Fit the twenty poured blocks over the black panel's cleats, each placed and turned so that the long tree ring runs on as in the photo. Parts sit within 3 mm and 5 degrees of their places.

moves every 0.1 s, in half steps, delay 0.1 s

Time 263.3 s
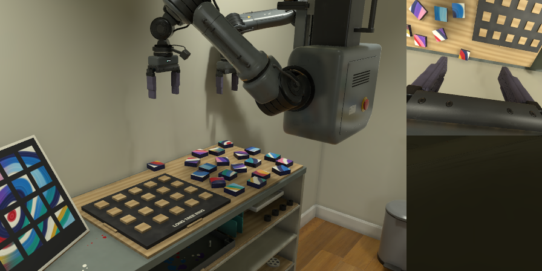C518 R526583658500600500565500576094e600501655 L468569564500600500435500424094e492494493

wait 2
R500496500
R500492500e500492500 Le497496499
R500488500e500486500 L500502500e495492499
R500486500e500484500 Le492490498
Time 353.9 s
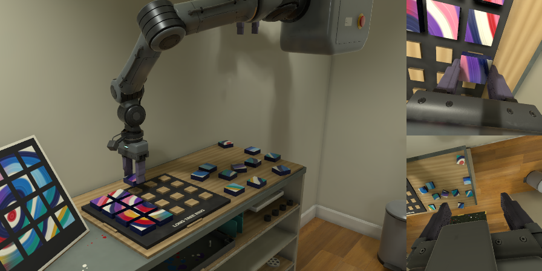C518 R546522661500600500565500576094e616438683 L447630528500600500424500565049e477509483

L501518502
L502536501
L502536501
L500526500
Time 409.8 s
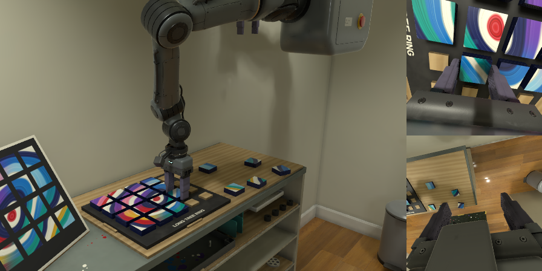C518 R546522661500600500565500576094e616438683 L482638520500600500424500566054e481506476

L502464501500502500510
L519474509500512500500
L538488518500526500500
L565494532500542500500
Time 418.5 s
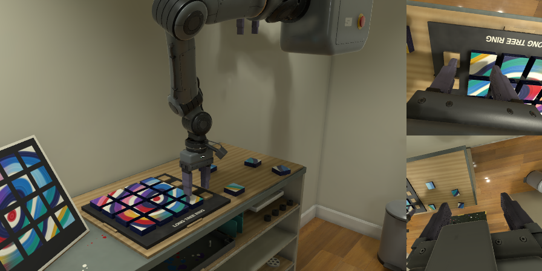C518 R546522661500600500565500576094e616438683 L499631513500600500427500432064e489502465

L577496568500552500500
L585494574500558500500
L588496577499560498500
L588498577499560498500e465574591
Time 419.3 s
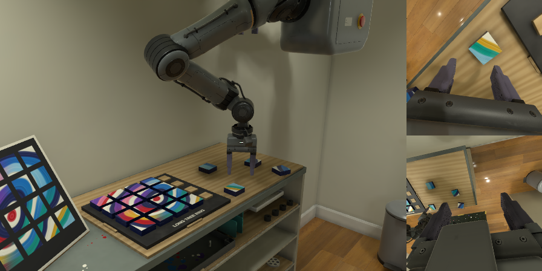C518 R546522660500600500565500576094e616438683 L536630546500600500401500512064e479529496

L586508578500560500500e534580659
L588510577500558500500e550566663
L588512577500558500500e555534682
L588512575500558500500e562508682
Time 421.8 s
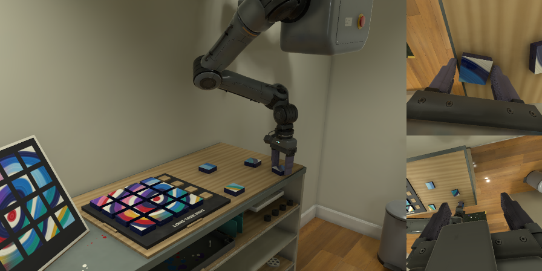C518 R546522661500600500565500576094e616438683 L575642580500600500450500586056e504549568

hold
hold
hold
L500476500
L496452499500502500500
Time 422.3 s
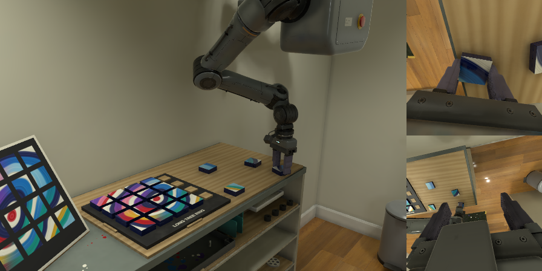C518 R546522661500600500565500576094e616438683 L575642580500600500450500586049e504549568

L481458497500506500500
L460472491500512500500
L435476483500522500500e441456481
L413474479500528500500
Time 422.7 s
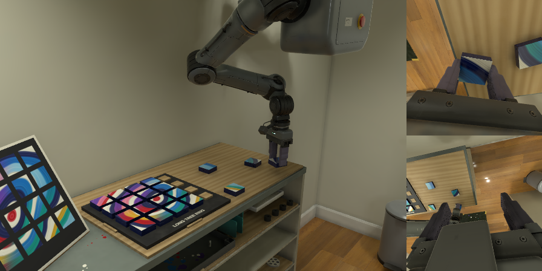C518 R546522661500600500565500576094e616438683 L569633578501600500456500590049e499545568

L397476475500534500500
L388480471500538500500
L386484470500538500500
L386488470500538500500e433442386
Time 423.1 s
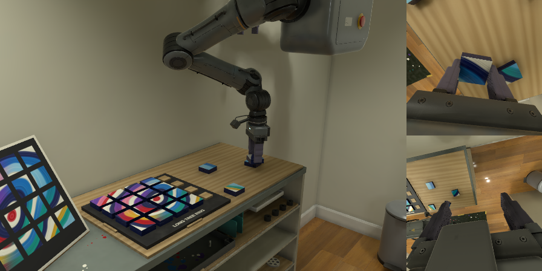C518 R546522661500600500565500576094e616438683 L549628573500600500478500598049e481531556

L386494470500538500500e448450375
L384498470500538500500e466458370
L384500470500538500500e477456382
L386502470500540500500e489460393
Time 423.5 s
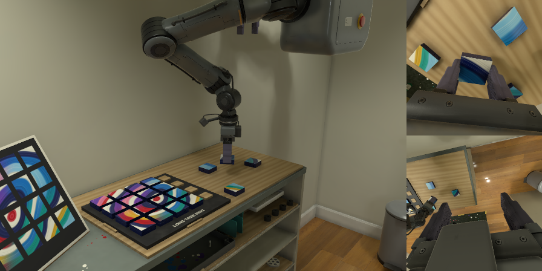C518 R546522661500600500565500576094e616438683 L520627566500600500510500599049e469519530

L384504470502540501500e500466402
L384506470501540502500e503470422
L384508470500540500500e503470445
L386508472500538500500e504474455
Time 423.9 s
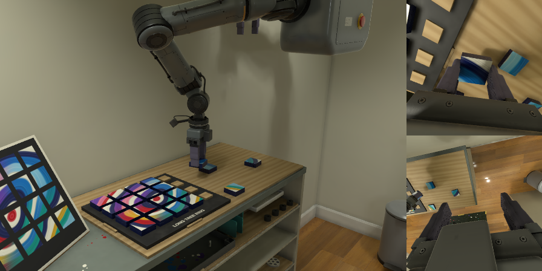C518 R546522660500600500565500576094e616438683 L494628559500600500539500592049e468511509

L394508472501536502500e509492460
L408508476501532502500
L432508482500524500500
L454504490500514500500
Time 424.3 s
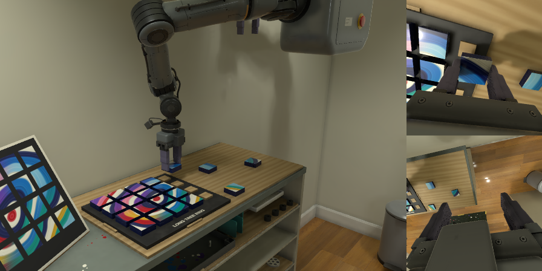C518 R546522660500600500565500576094e616438683 L472630554500600500561500579049e469508500

L478502496500506500500
hold
hold
hold
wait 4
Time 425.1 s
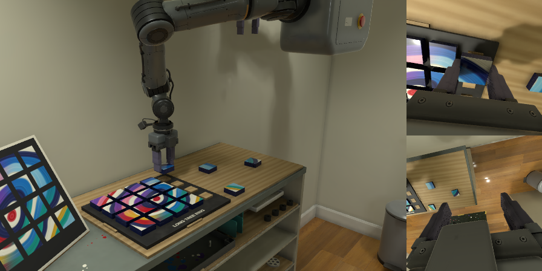C518 R546522661500600500565500576094e616438683 L468630553500600500565500576049e469507500

L501520502500502500500
L501538502
L500538500
L499526498
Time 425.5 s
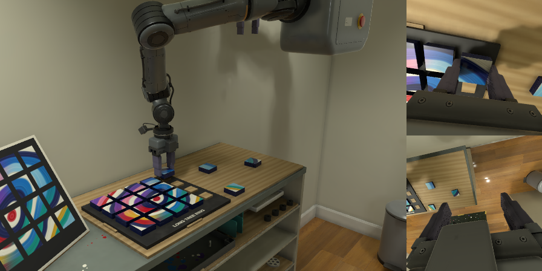C518 R546522661500600500565500576094e616438683 L468635553500600500566500576049e469510502

L499518498
L500514500
L501508502
hold
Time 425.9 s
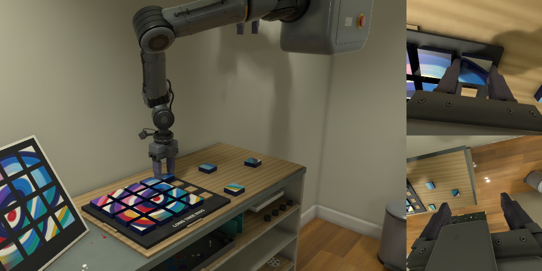C518 R546522661500600500565500576094e616438683 L468639553500600500565500576049e469512504

hold
L500502500500500500510
L500502500500500500505
hold
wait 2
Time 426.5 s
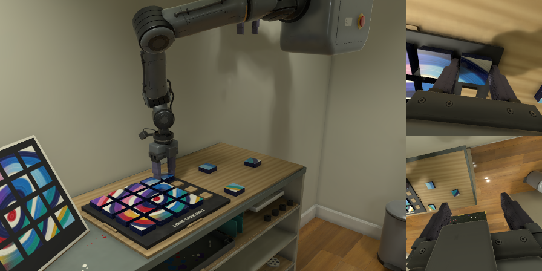C518 R546522661500600500565500576094e616438683 L468639553500600500565500576059e469513504

hold
hold
hold
hold
hold
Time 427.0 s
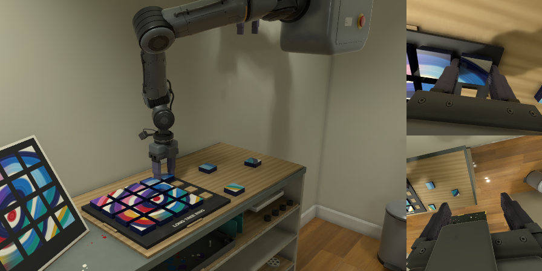C518 R546522661500600500565500576094e616438683 L468639553500600500565500576054e469513504

L500494500
L500484500
L500472500
L500462500
L506466507500500500510
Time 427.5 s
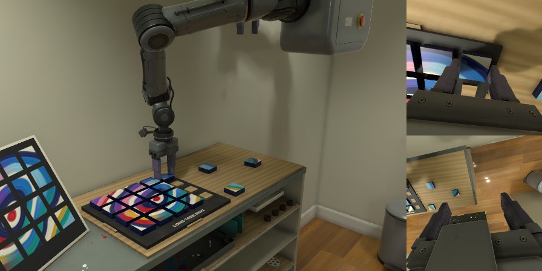C518 R546522661500600500565500576094e616438683 L468636553500600500565500576054e469511503

L519482515
L535494530
L553496541e492506538
L566496550500498500500
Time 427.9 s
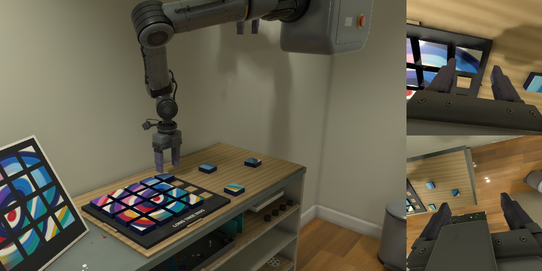C518 R546522660500600500565500576094e616438683 L472631556500600500565500576064e469509503

L574498556500496500500
L579504561
L580510563500498500500
L575514560
